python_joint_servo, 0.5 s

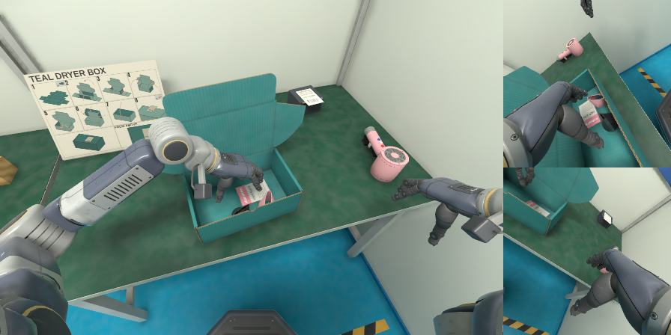R joints 106 52 -66 125 74 -92 -10, 335 -358 192, 0 0 -100, 97 26 0, 94, tips 15 -8 124, 21 101 126, 4 101 125, -13 102 121, -28 101 104. L joints 40 60 -75 107 70 -74 -10, 426 32 151, 0 0 -100, -36 93 0, 95, tips 15 8 124, 21 -102 126, 4 -101 126, -13 -101 121, -28 -101 104. Torso joints 537. Base. Head 0 50. Camera 109 -1 633, 64 0 -77, 0 -100 0
right.servo_j([1.853, 0.915, -1.144, 2.184, 1.294, -1.602, -0.171])
right.gripper.move(0.094)
right.move_thumb(0.015, -0.008, 0.124)
right.move_index(0.021, 0.101, 0.126)
right.move_middle(0.004, 0.101, 0.125)
right.move_ring(-0.013, 0.102, 0.121)
right.move_little(-0.028, 0.101, 0.104)
left.servo_j([0.692, 1.050, -1.313, 1.862, 1.230, -1.296, -0.179])
left.gripper.move(0.095)
left.move_thumb(0.015, 0.008, 0.124)
left.move_index(0.021, -0.102, 0.126)
left.move_middle(0.004, -0.101, 0.126)
left.move_ring(-0.013, -0.101, 0.121)
left.move_little(-0.028, -0.101, 0.104)
torso.move(0.537)
base.move(0.000, 0.000, 0.000)
head.move(0.000, 0.879)

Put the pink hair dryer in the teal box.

right.servo_j([1.861, 0.912, -1.143, 2.179, 1.298, -1.602, -0.183])
right.move_index(0.021, 0.102, 0.125)
left.servo_j([0.684, 1.053, -1.313, 1.865, 1.224, -1.297, -0.169])
left.gripper.move(0.094)
left.move_thumb(0.015, 0.008, 0.125)
left.move_middle(0.004, -0.102, 0.126)
left.move_ring(-0.013, -0.102, 0.121)
base.move(-0.009, -0.039, 0.090)
head.move(-0.003, 0.879)
